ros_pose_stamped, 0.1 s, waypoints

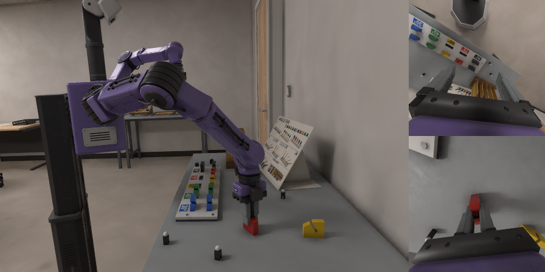R 476 -425 42, 0 0 -100, 99 17 0, 18. L 387 175 407, 0 0 -100, 0 100 0, 94. Base. Camera 130 -1172 472, 27 94 -19, 96 -28 -5
right_pose: {position: {x: 0.4762, y: -0.4246, z: 0.0425}, orientation: {x: 0.645, y: 0.764, z: 0.001, w: 0.000}}
right_gripper: {position: 0.0177}
left_pose: {position: {x: 0.3869, y: 0.1750, z: 0.4074}, orientation: {x: -0.001, y: 1.000, z: 0.000, w: 0.000}}
left_gripper: {position: 0.0940}
base: {forward: 0.0000, left: 0.0000, turn_left: 0.000}

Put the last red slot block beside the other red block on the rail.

right_pose: {position: {x: 0.4750, y: -0.3926, z: 0.0896}, orientation: {x: 0.647, y: 0.763, z: -0.002, w: 0.000}}
right_gripper: {position: 0.0000}
left_pose: {position: {x: 0.3862, y: 0.1756, z: 0.4075}, orientation: {x: -0.001, y: 1.000, z: 0.000, w: 0.001}}
base: {forward: 0.0001, left: 0.0000, turn_left: 0.001}
